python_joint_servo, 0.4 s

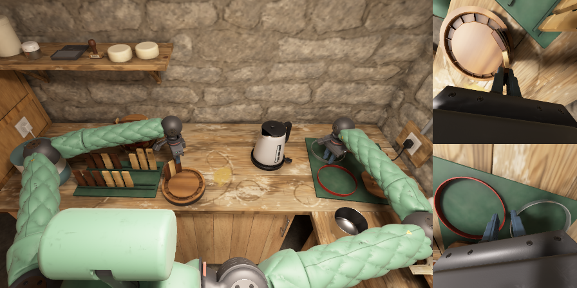R joints 120 82 -124 88 -86 86 -103, 681 -775 982, 0 0 -100, 95 31 0, 26. L joints 91 28 -86 111 92 -94 13, 675 -33 1028, 0 0 -100, 94 34 0, 8. Torso joints 643. Base. Camera -91 -176 1873, 71 -4 -70, -5 -100 0
right.servo_j([2.096, 1.434, -2.156, 1.539, -1.509, 1.500, -1.805])
right.gripper.move(0.026)
left.servo_j([1.592, 0.485, -1.500, 1.930, 1.605, -1.636, 0.223])
left.gripper.move(0.008)
torso.move(0.643)
base.move(0.000, 0.000, 0.000)

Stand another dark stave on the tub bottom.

left.servo_j([1.583, 0.486, -1.506, 1.932, 1.594, -1.629, 0.222])
left.gripper.move(0.000)
